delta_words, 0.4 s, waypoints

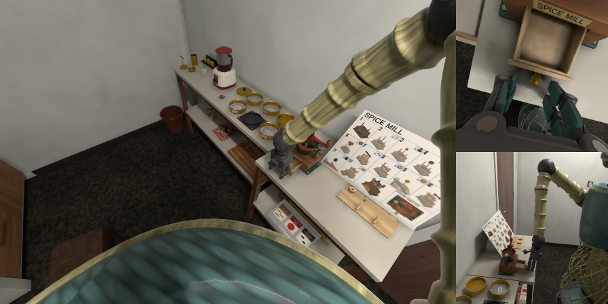R 245 700 475, 14 98 10, 59 0 -81, 56. Camera 730, 0 77 64, 100 0 0

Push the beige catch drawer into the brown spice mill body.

R right 4 away 3 tipaway 0 close 1
